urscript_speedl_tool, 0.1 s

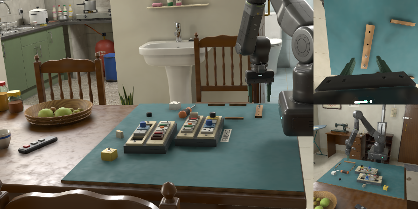R 396 509 1846, 0 100 0, -100 0 1, 64. Base. Camera 573, -2 26 96, 100 7 0

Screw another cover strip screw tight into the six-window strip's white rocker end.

speedl(in_tool([-0.001, 0.004, 0.008, 0.00, 0.00, 0.00]), a=5)
rq_move(200)
set_base([0.000, 0.000, 0.00])
